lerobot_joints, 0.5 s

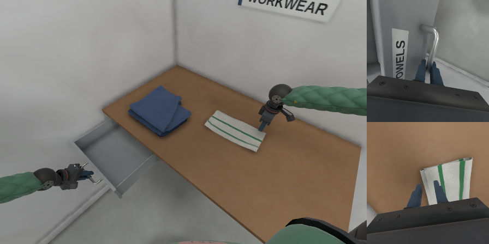R joints 78 78 -104 113 -103 68 -4, 608 -508 862, 0 0 -100, -67 74 0, 30. L joints 58 73 -107 109 64 -14 -95, 583 397 691, 38 -45 -81, -52 62 -59, 12. Torso joints 756. Base. Head -10 48. Camera 138 -14 1513, 66 -12 -75, -17 -98 0
{"right_j1.pos": 78.4, "right_j2.pos": 77.8, "right_j3.pos": -103.5, "right_j4.pos": 113.1, "right_j5.pos": -102.9, "right_j6.pos": 67.7, "right_j7.pos": -4.0, "right_grip.pos": 28, "left_j1.pos": 58.0, "left_j2.pos": 73.0, "left_j3.pos": -106.5, "left_j4.pos": 109.0, "left_j5.pos": 64.2, "left_j6.pos": -14.1, "left_j7.pos": -95.3, "left_grip.pos": 11, "t1.pos": 755.7, "forward.pos": 0.0, "left.pos": 0.0, "turn_left.pos": 0.0, "pan.pos": -10.0, "tilt.pos": 47.9}

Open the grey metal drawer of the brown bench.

{"right_j1.pos": 78.4, "right_j2.pos": 77.8, "right_j3.pos": -103.5, "right_j4.pos": 113.0, "right_j5.pos": -102.9, "right_j6.pos": 67.7, "right_j7.pos": -4.0, "right_grip.pos": 28, "left_j1.pos": 58.5, "left_j2.pos": 74.4, "left_j3.pos": -107.8, "left_j4.pos": 109.3, "left_j5.pos": 66.2, "left_j6.pos": -13.2, "left_j7.pos": -98.3, "left_grip.pos": 7, "t1.pos": 755.7, "forward.pos": 0.0, "left.pos": 0.0, "turn_left.pos": 0.0, "pan.pos": -10.0, "tilt.pos": 47.9}
